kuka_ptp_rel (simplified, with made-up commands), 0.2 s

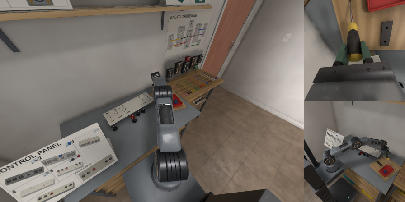R joints 29 63 49 -15 51 82, 636 -364 129, 17 -33 -93, -95 19 -24, 34. Torso joints 579. Base. Camera 12 119 750, 59 -38 -71, -54 -84 0

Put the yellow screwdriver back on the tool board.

PTP_REL {A1 -0.56, A2 4.57, A3 -4.74, A4 5.01, A5 1.41, A6 -2.78}
GRIP(32.9)
SET_base({forward 0.5, left 0.0, turn_left -0.05})
